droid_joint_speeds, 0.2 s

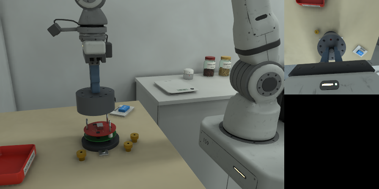R joints 11 11 113 0 56 -10, 494 -83 161, 1 0 -100, -1 -100 0, 16. Torso joints 484. Base. Camera 551 519 343, -28 -90 -32, -96 29 1

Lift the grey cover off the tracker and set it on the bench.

[0.16, 0.32, -0.52, 0.00, 0.20, -0.16, 0.92, 0.000, 0.000, 0.000, 0.00]
